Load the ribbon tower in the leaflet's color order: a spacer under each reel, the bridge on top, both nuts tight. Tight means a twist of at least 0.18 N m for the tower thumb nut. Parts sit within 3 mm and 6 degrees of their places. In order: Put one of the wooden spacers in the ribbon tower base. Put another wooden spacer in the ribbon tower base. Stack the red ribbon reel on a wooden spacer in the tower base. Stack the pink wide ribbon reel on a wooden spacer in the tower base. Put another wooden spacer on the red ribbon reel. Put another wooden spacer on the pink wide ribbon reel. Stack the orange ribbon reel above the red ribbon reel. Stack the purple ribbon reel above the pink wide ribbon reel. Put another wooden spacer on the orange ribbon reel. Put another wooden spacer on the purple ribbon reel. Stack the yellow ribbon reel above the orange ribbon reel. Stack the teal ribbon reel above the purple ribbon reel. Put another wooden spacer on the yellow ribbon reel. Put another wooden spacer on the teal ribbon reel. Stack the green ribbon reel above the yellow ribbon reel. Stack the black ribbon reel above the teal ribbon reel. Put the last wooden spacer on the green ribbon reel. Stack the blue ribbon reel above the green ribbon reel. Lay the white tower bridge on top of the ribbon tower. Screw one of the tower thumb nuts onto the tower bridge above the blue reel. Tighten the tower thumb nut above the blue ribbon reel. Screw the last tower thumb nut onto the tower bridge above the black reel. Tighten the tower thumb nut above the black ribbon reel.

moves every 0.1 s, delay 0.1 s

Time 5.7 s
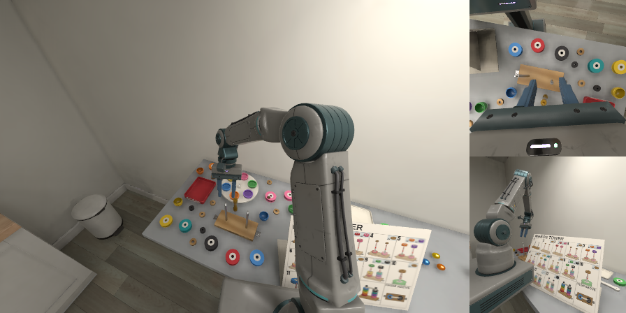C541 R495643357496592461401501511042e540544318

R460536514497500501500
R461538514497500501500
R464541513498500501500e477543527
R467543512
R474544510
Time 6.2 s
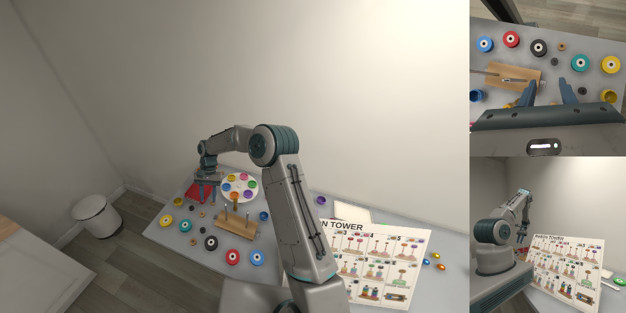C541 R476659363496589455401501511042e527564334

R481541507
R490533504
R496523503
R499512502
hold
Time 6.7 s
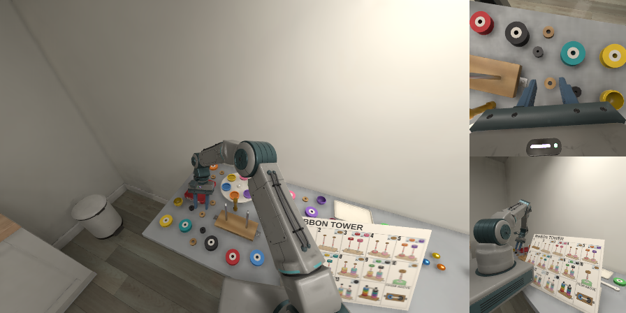C541 R465680367495589455401500511042e519579341

hold
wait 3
R501499500
hold
hold
hold
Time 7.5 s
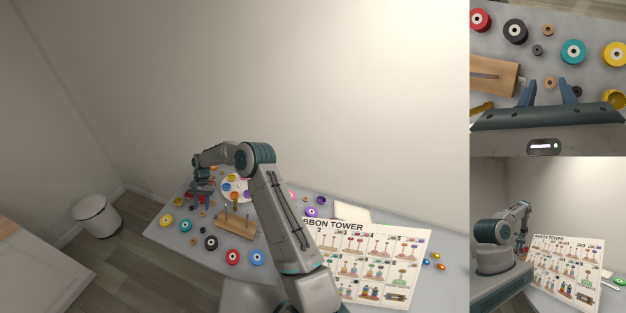C541 R465681368495589455401500511042e519580341

R499509499
R498518498
R498524497
R498523498
R499519499
R499513500
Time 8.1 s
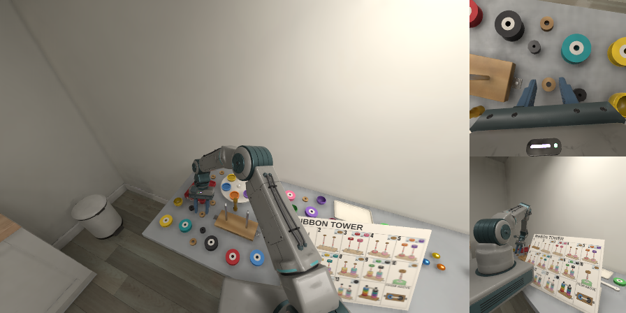C541 R465689367495589455401500511042e517585342

R500506500
hold
hold
R500500500500500500460
R500500500500500500460
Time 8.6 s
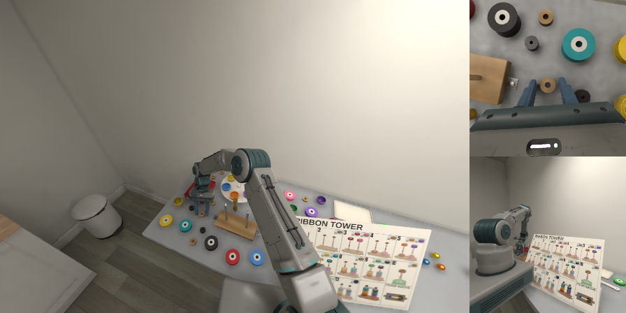C541 R465693367495589455401500511042e516587343

R500500499500500500464
hold
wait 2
R500499500
R501493500
R502485500500498500500
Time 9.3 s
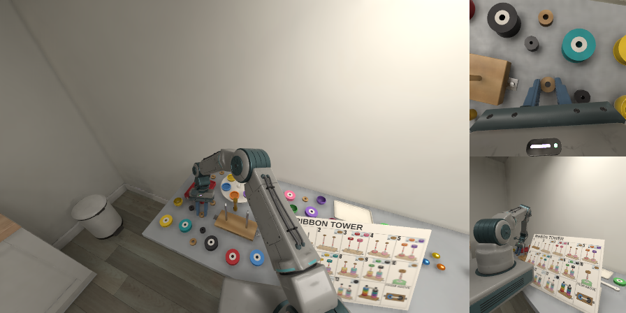C541 R464693367495589455401500511027e516587343

R508474500500493500500
R515468499500488500500
R520464499500484500500
R522465499499482500500
R523466499499481500500
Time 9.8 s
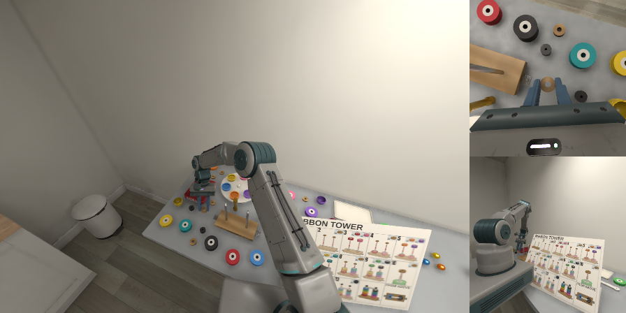C541 R470680366502589455400500496027e519578340

R523467498499480500500e512479492
R523468498500480500500
R524469499500481500500
R524470498500481500500
R524471498500482499500
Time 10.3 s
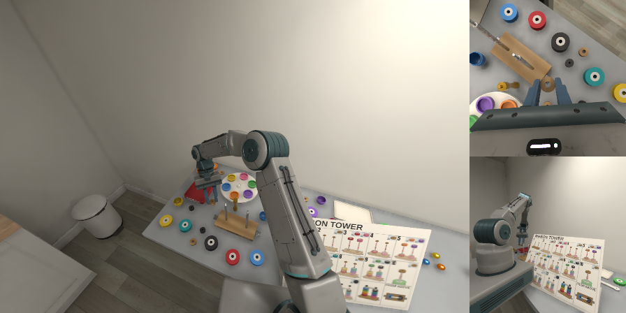C541 R480665366515589457406500466027e525567336

R523475498500483499500
R520481498499486500500
R513490498499491500500
R507497499
hold
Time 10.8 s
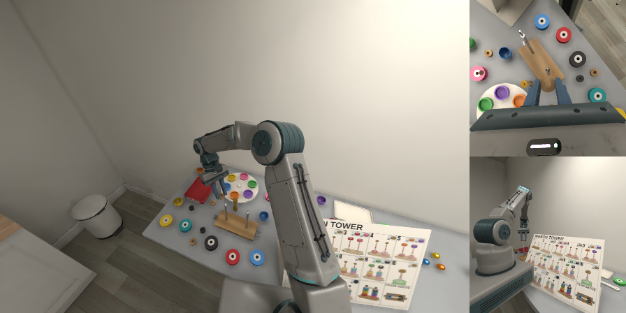C541 R491652365527589463420499441027e529558331

hold
hold
R504501492
R508501486
R510500483
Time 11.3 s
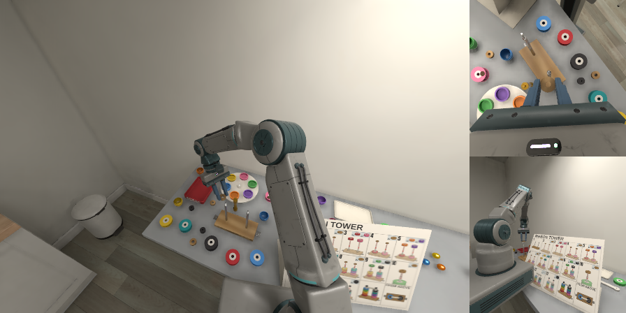C541 R492653364527589463420500440027e530557330

R508500486
R504501492
R502500497
hold
hold
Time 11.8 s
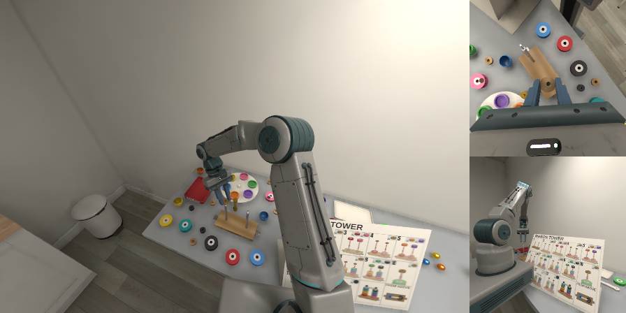C541 R496653358527589463420500440027e532553327

R500500500
R500501500
R499503500
R499505500
R500506500
R501505500
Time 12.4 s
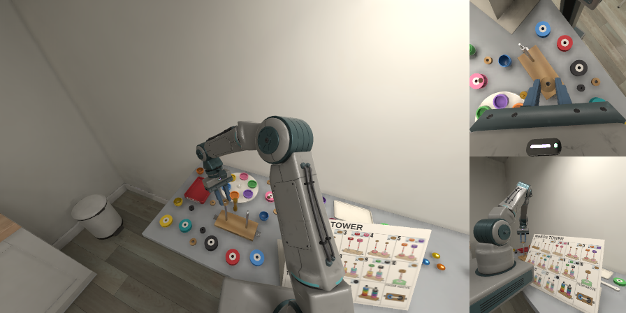C541 R495654358527589463420500440027e532554328

R501505500
R500505500
R500505500
R500505500
R500505500
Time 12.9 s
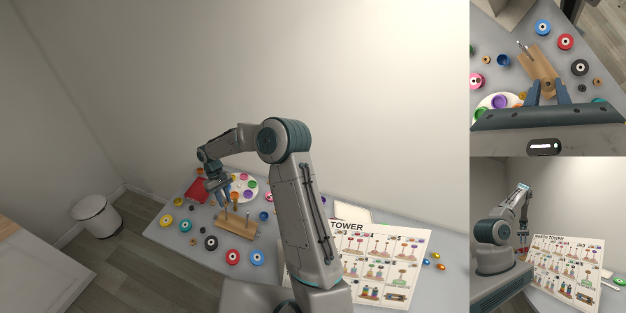C541 R495657358527589463420500440027e531555328

R500505500
R500504500
R500504500501500500500
R500503500
R500502499
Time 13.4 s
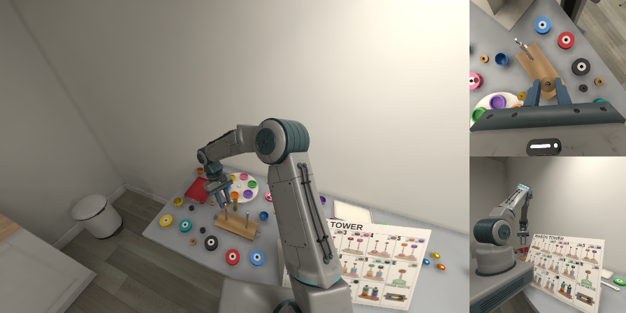C541 R495659358527589464420500440027e531556329

hold
R500501500
hold
hold
R500507500
R500516500
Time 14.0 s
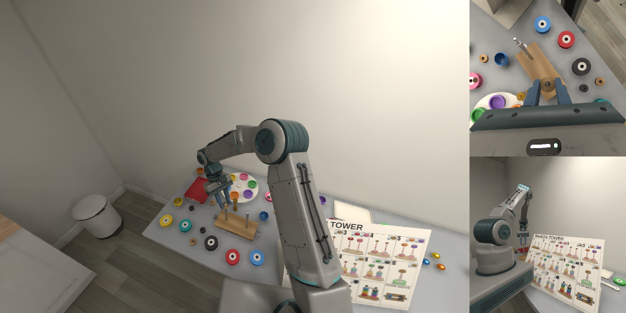C541 R495660358527589464420500440027e531556329

R501526499
R501532500
R500539499
R500544500e495527517
R500540500
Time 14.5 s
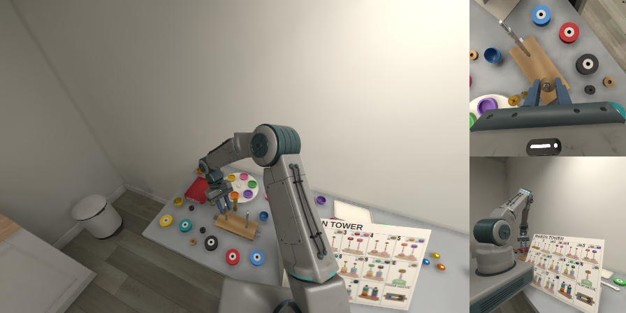C541 R496671358527589464420500440027e528563334

R501531500
R500520500
R500513500
R500506500
hold
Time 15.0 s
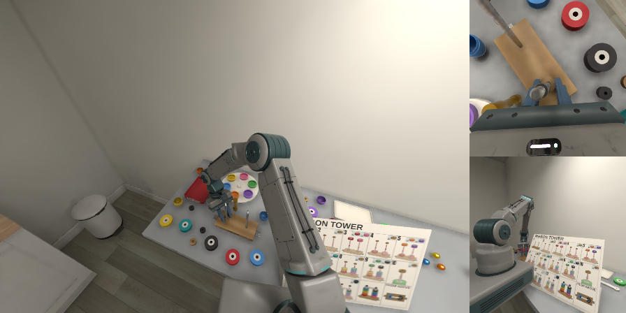C541 R496688358527589464420500440027e526572339

hold
R500500500500500500515
hold
hold
hold
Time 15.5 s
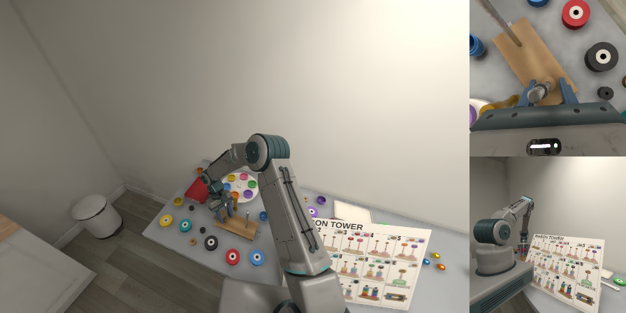C541 R496688358527589464420500440042e526572340

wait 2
R500494500
R500485500
R500472500
R501461499
R502452498
R505447496
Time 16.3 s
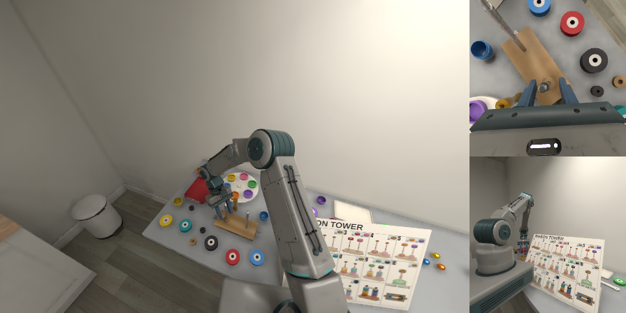C541 R496678358527589464420500440042e528566336

R510446495499500500500
R517447494
R527452494e523469475
R536458493e526470474
R544468492
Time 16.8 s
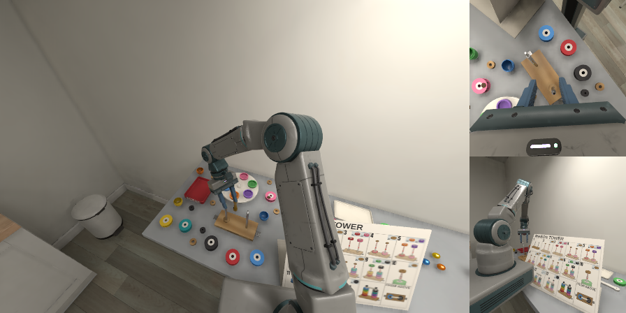C541 R502652356527589464420500440042e536549324

R550477493500501500500
R553485493
R556492494499501500500
R557498494499501499500
R556503495
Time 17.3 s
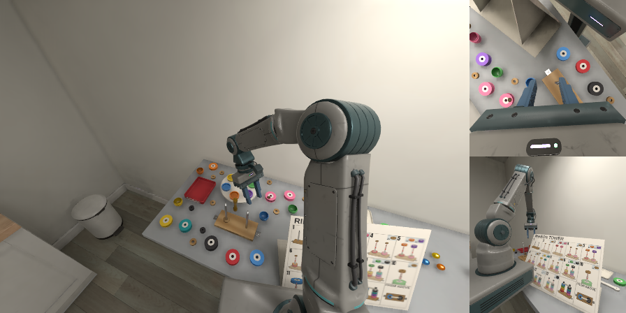C541 R524641352526589464419500441042e548538311

R556506495500501500500
R556510495
R556512496500501500500
R554514496
R553516496
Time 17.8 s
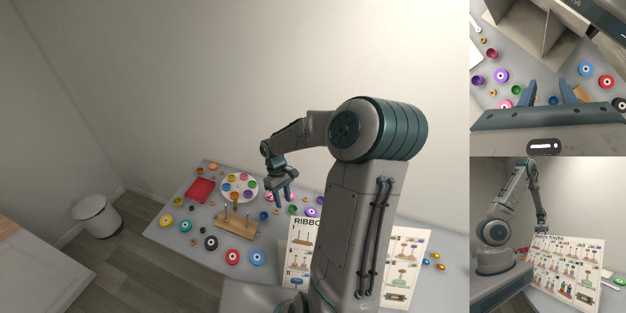C541 R556645350526589463418500442042e558536306

R553517496e523506502
R554518497500501500500
R554520497
R553521498
R551521498
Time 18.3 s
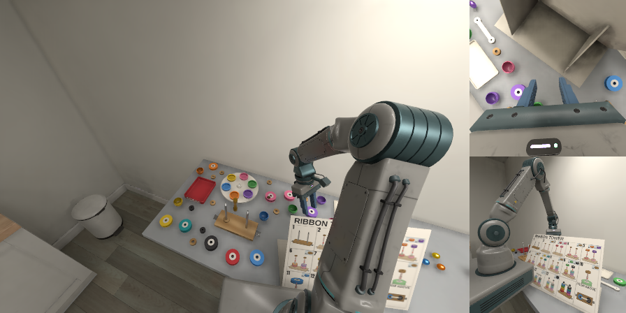C541 R580653348525589462418499443042e569539308

R551522498
R552523498
R551524498501501500500
R551525498
R550526499
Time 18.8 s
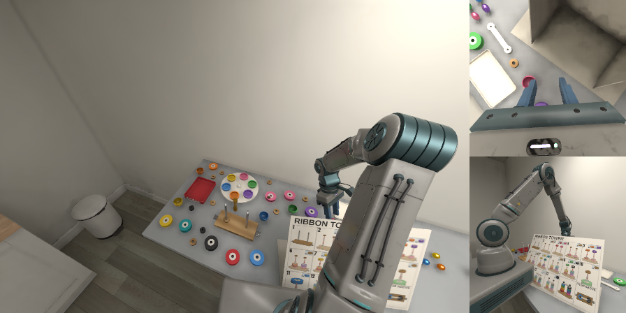C541 R610665347525589462417499444042e581547312

R550526500
R548525501e529526507
R544524502e527526505
R535520503
R524514503
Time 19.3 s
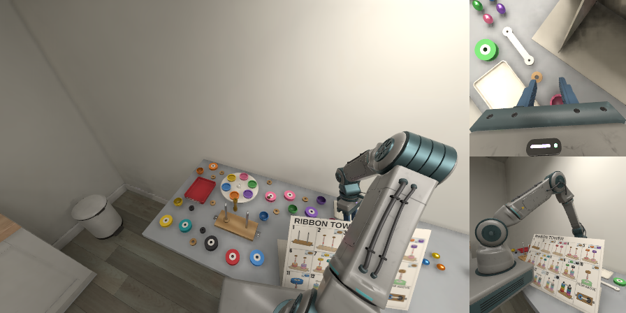C541 R632677347525589462417499444042e596559316

R513507502
R505503501
hold
hold
hold
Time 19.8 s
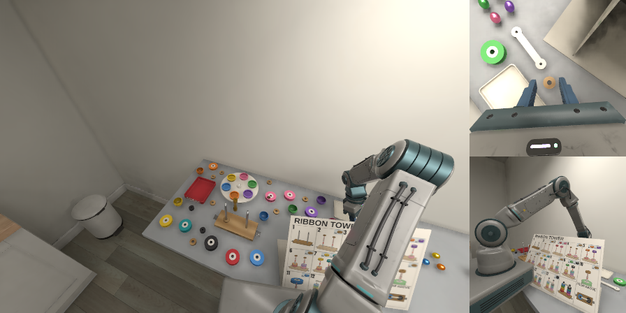C541 R641682348525589462417500444042e599564317

hold
hold
R499500500
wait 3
R500508498
R501516497
R501522496
R501522497
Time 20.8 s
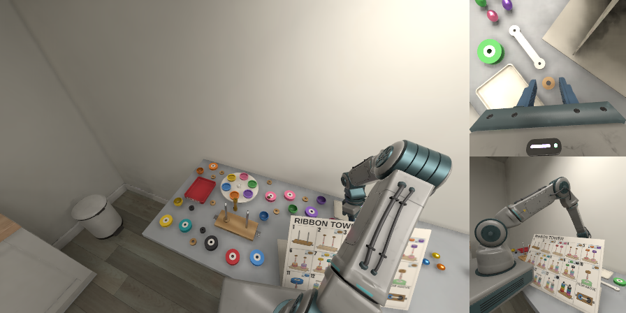C541 R641685347525589462417500444042e600566318

R500518498
R500512499
R500506500
hold
hold
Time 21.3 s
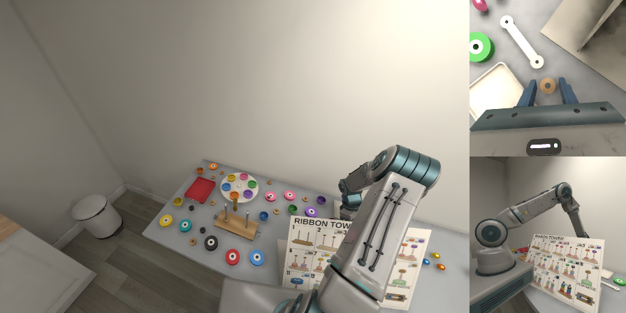C541 R641693346525589462417500444042e601570321

R500500500500500500460
R500500500500500500460
R500500500500500500463
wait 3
R500499500
R499494500
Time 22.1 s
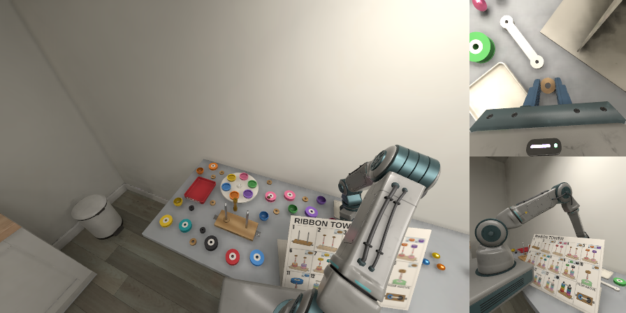C541 R641693346525589462417500444027e601570321

R497488500
R487482500500501500500
R474479501500502500500
R461476503500503500500
R453475504499503500500
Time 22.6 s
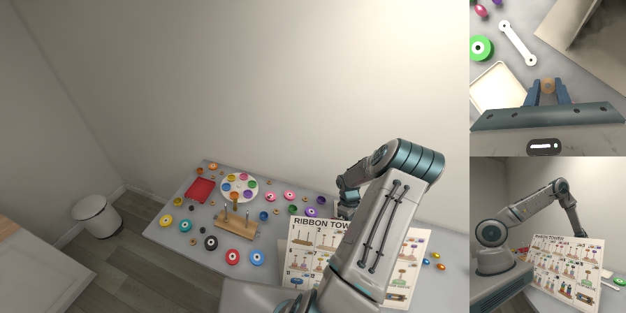C541 R634685346525589462416500445027e598565320

R449475503499504500500
R448477503500504500500e476479496
R448478503500504500500e478480495
R447479504499504501500
R447480504499504501500
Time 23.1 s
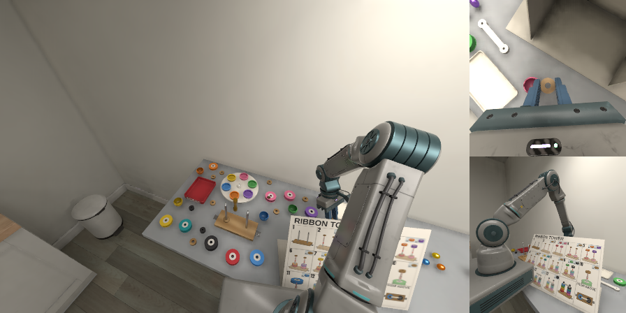C541 R611674348523589461413501450027e585553318

R446481504500504500500
R447481503500504500500
R447481504500504500500
R447482504499504500500
R446483504499504500500
